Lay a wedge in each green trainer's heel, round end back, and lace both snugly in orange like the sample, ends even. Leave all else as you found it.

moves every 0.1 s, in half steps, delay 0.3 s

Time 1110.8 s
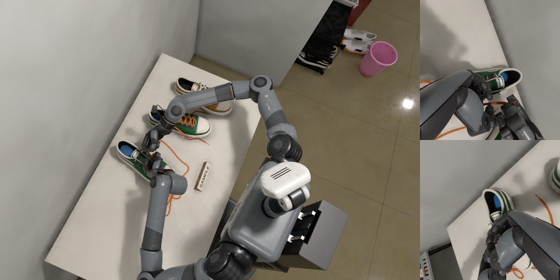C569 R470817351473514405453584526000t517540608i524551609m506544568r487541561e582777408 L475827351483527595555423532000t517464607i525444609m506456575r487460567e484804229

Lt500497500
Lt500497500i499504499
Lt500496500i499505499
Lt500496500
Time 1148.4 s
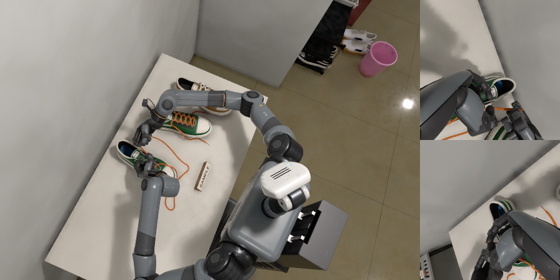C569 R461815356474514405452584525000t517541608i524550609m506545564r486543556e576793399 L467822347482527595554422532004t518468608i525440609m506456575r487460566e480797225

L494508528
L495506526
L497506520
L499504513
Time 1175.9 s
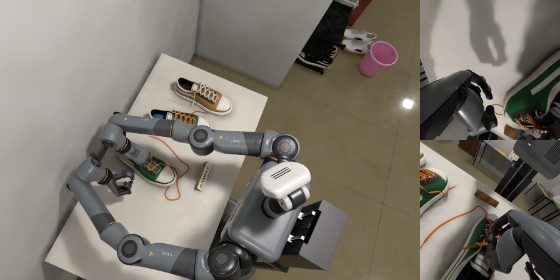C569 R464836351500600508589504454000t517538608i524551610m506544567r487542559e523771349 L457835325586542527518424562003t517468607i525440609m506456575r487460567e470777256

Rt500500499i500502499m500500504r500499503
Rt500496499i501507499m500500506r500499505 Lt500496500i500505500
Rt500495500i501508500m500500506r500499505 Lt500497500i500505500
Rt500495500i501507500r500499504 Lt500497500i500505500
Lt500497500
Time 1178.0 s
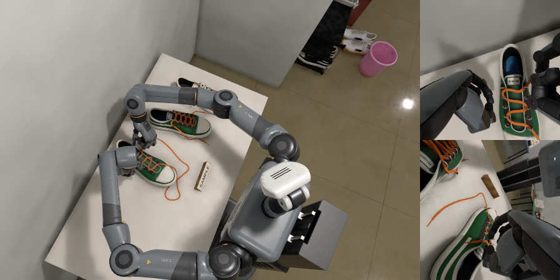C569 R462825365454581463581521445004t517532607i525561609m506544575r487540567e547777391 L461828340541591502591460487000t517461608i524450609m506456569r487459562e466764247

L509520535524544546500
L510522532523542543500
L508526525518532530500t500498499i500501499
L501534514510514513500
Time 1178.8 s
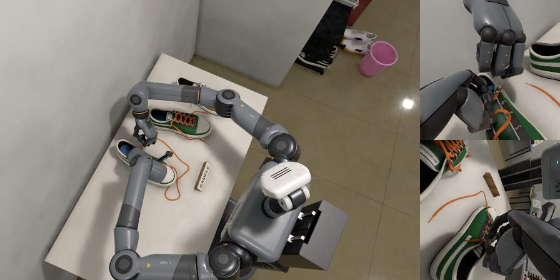C569 R462824365454581463581521445004t517532607i525561609m506544575r487540567e548778391 L462837351501599517581509442000t517461607i524450609m506456569r487459562e467767244

L486496508t501496498m500500497
L493498503m500500497r500499497
hold
Lm500499498
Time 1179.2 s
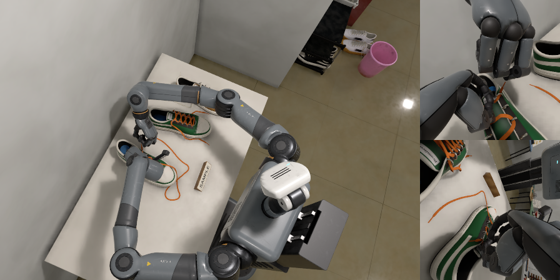C569 R462824365454581463581521445004t517532607i525561609m506544575r487540567e548778391 L459837352501599517581509442000t517460607i524450608m506456566r487459559e467767245

L499500498r500499499
R504512499506502504500
R507532497514504514500
R511542496518504519500
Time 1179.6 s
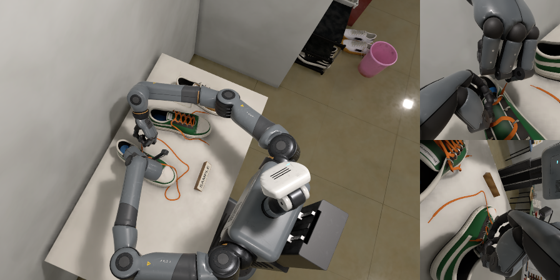C569 R462825365454581463581522445004t517532607i525561609m506544575r487540567e548778391 L458837352501599517581509442000t517460607i524450608m506455564r486457557e467767245

R510540494517504517500
R502536495511504513500
R492528495
R486520492
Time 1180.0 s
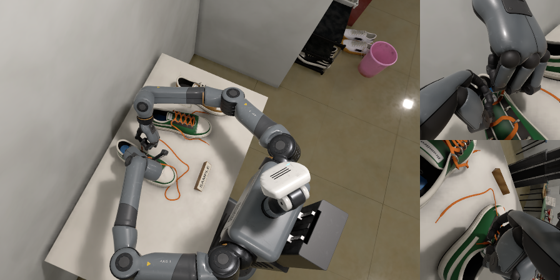C569 R464832364444579474576536446004t517532607i525561609m506544575r487540567e555781395 L459837352501599517581509442000t517460607i524450608m506455564r486457557e467767245

R487516494502500499500
R492512497
hold
hold
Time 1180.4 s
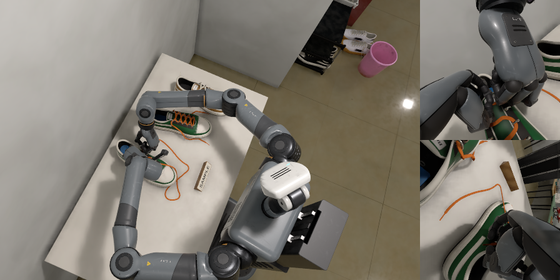C569 R461837363442578476575539446004t517532607i525561609m506544575r487540567e554782394 L458837352501599517581509442000t517460607i524450608m506455564r486457557e467767245

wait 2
Rt500503500i500497500 Lt501495498
Rt500505500i499495500 Li500505497
hold
Rt500504500i499495500
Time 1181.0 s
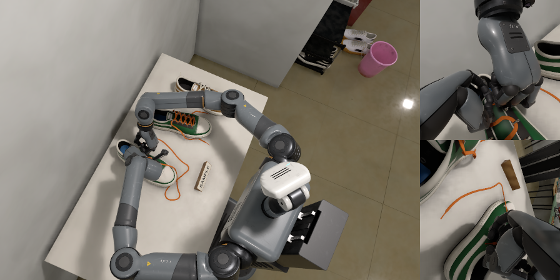C569 R461838363442578476575539446003t517532607i525560609m506544575r487540567e553783393 L458837352501599517581509442000t517460607i524450608m506455564r486457557e467767245

Ri499495500
Rt500502500i499495500
Rt500503500i499495499 L500496500
Rt500504500i500495499 L500478496
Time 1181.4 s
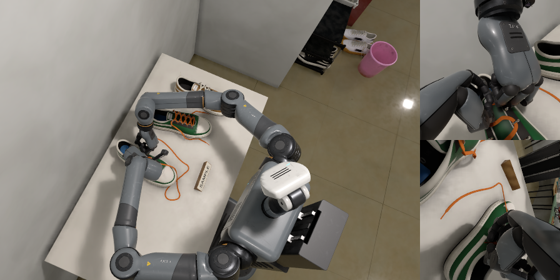C569 R461838363442578476575539446000t517537607i525554609m506544575r487540567e553783393 L458837352501599517581509442000t516460607i524451608m506455564r486457557e467767245

Ri500495498 L503458492
Rt500505499 L505448490
R501498502t501502498i500497498 L507446491i500505497
R504492509506502498500t501505497i500495496m500500497r500500498 L509448490
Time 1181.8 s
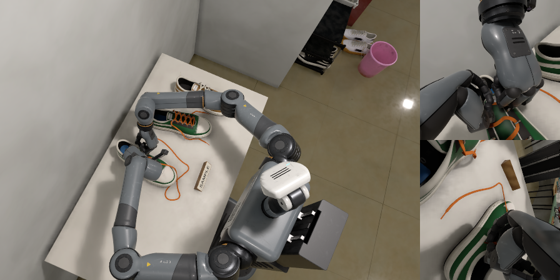C569 R461838363442578476575539446000t517539608i524551610m506544575r487540567e553783393 L459833351501599517581509443000t516460607i524451608m506455564r486457557e466765243

R508484521512506493500t501507496i499493495r500500497 L510452492t502495498
R507482529521512488500m500500497 L507472495
R506484536528514485500t501506497m500500497r500500497 L502490499
R505484541533516481500m500500497r500500497
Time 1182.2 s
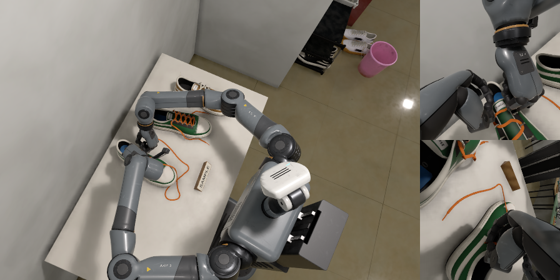C569 R462836366444581483574540447000t517540607i524549608m506544572r487540565e554781394 L461821349501599517581509442000t516460607i524451608m506455564r486457557e466759240

R504482539535518480500m500500497 Lt501499499i500501499m500500499
R507472529537518479500m500500497r500500497 Lm500501501r500501501
R512462521537518479500m500500497 Lm500501503r500501503
R514456514538518481500m500500497r500500497 Lt501499499i500501499m500501504r500501503
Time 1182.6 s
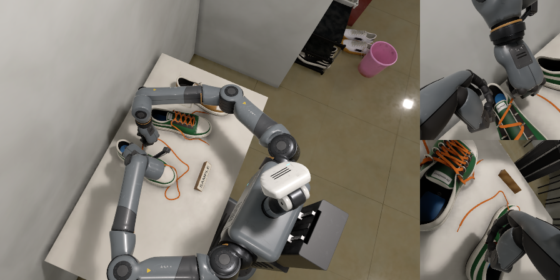C569 R464832376456589511574543448000t517540607i524549608m506544569r487540562e549773394 L461820349501599517581509442000t517460607i524450608m506455563r486457557e466759240

R513460512536516482500m500500497r500501497 Lm500500503r500501503
R507474508521510488500m500500497 Lm500500502
R503492501507504495500m500501498
R501500502r500501499 Lm500500501r500500501
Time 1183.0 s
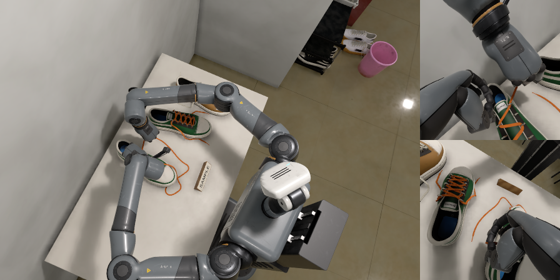C569 R467824380471588538574546450000t517540607i524549608m506544565r487541558e543764391 L461820349501599517581509442000t517461607i524450608m506456567r487458560e466759240

hold
Rr500501499
hold
Rr500501500
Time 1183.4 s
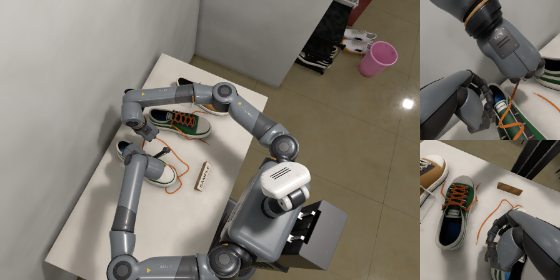C569 R467823380472588539573546450000t517540607i524549608m506545564r487542557e542763390 L461820349501599517581509442000t517461607i524450608m506456568r487459561e466759240

R510490509502506499500
R525472527504518499500
R533462535504528499500
R531468531500532500500
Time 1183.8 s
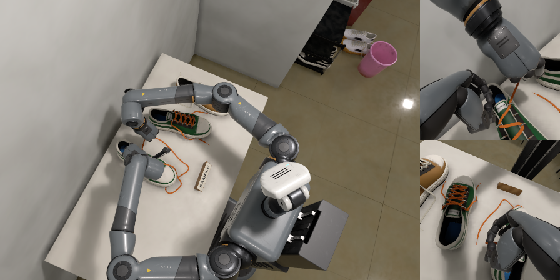C569 R468823381473588540573546449000t517540607i524549608m506545564r486543556e543763390 L461821349501599517581509442000t517461607i524450608m506456568r487459561e466759240

R519490516492534501500
R499518498482538503500
R487540484474540504500
R480550476470542505500
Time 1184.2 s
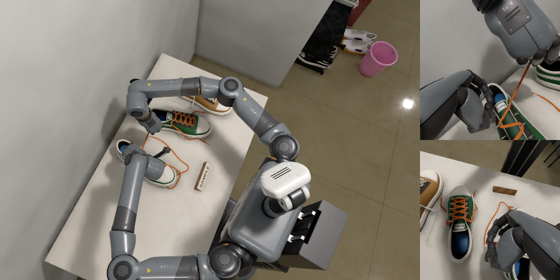C569 R474817387483588544559545433000t517540607i524549608m506545564r486543557e548761395 L461820349501599517581509442000t517461607i524450608m506456568r487459561e466759240

R481554473468542506500
R485556473469542508500
R493562477472542506500
R504568481473538502500
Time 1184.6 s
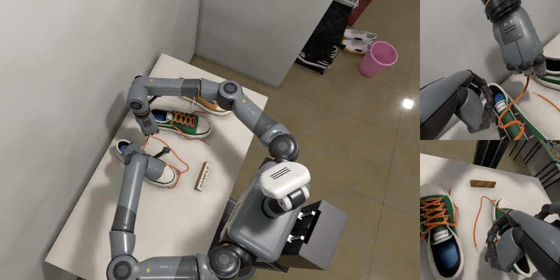C569 R471827382492596528533529410000t517540607i524549608m506545564r486543557e548770394 L461821349501599517581509442000t517461607i524450608m506456568r487459561e466759240

R511570485477532500500
R515572488483528500500 Lt500499500
R515572490489518500500
R514570492496508500500
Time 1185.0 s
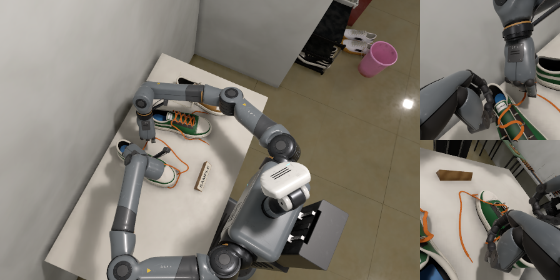C569 R471842377496599511505511401000t517540607i524549608m506545564r486543557e553781394 L461820349501599517581509442000t517461607i524450608m506456568r487459561e466759240

R509552495
R504524499
R500504500500500500500
R500498500
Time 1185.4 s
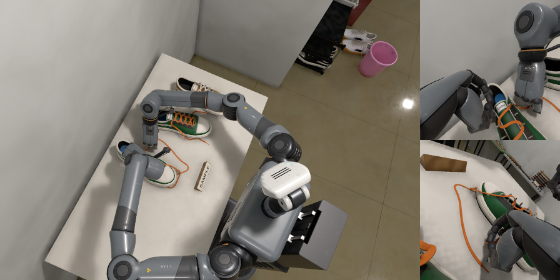C569 R474856375497600506496506400000t517540607i524549608m506545564r486543557e556789392 L461820349501599517581509442000t516461607i524450608m506456568r487459561e466759240

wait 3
Rt501502498i500498498m500499502r500499502
Rt501496500i501506500m500500506r500498506
Rt501492501i501511501m500499510r500499507
Rt501492501i501511501m500500509r500499505
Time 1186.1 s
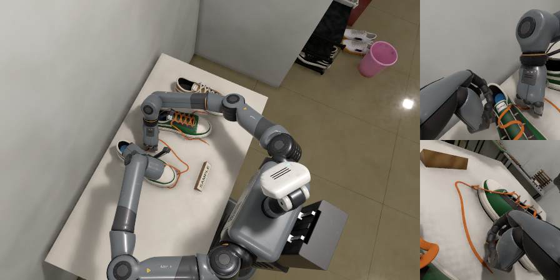C569 R474857375497600506496506400000t517540607i524549608m506545564r486543557e556789392 L461820349501599517581509442000t516461607i524450608m506456568r487459561e466759240

Ri501508501r500499505
Ri500503500m500500502 Lt501498499
hold
R500494500i500499500
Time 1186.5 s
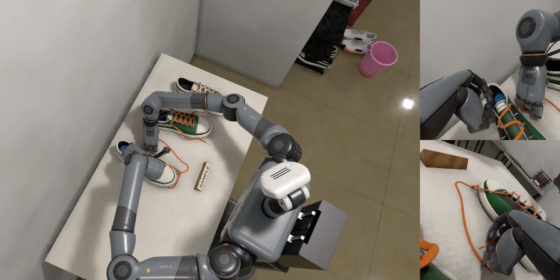C569 R474856375497600506496506400004t518532608i525561609m506544575r487541565e556789392 L461820349501599517581509442000t516461607i524450608m506456568r487459561e466759240

R500470500t500501500
R500442500
R502428499
R502428499500498500500
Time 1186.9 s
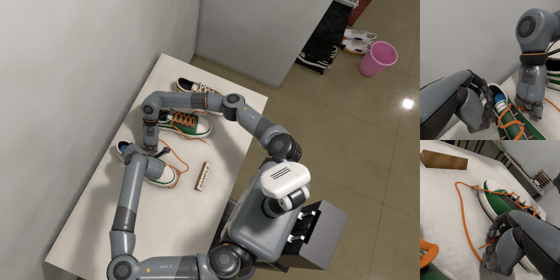C569 R474854375497600506496506400004t518532608i525561609m506544575r487540566e556788393 L461821349501599517581509442000t517461607i524450608m506456568r487459561e466759240

R506436498501488502500
R511448496501478504500
R518460495500466504500
R523466493500454506500
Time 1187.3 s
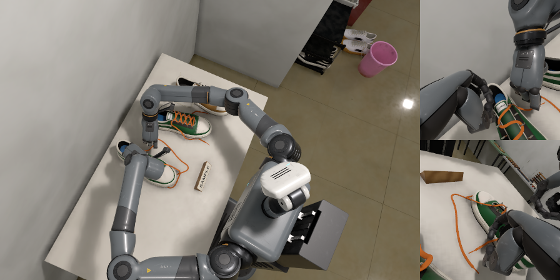C569 R474839375496600507500507400003t518533608i525561609m506544575r487540566e558782397 L461820349501599517581509442000t517461607i524450608m506456568r487459561e466759240

R525472492501450508500
R525474492501450508500
R525474492501450508500
R525472492501450508500
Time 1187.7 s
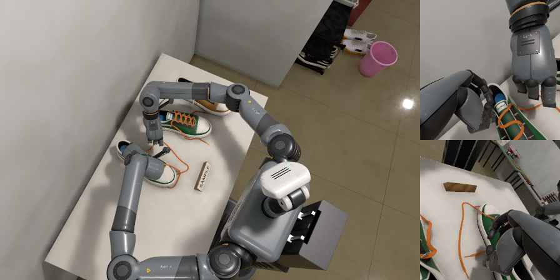C569 R479830373487599505534509406003t518533608i525561609m506544575r487540566e558778398 L461820349501599517581509442000t517461607i524450608m506456568r487459561e466759240

R525472492503448507500
R523476493503452507500
R515486494501472504500
R506494498500490500500
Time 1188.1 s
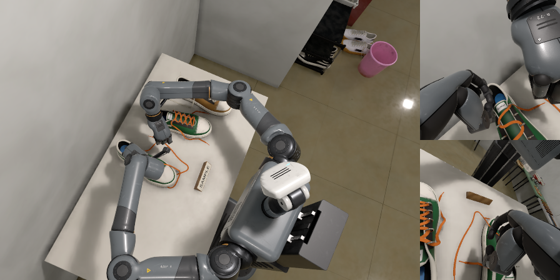C569 R484824371480598500566514426003t518533608i525561609m506544575r487540566e559774400 L461820349501599517581509442000t517461607i524450608m506456568r487459561e466759240

hold
hold
R506514498503474497500 L503496490500482477500
R512528493506448493500 L505494481500466455500t501501500i500498500m500500502r500501501
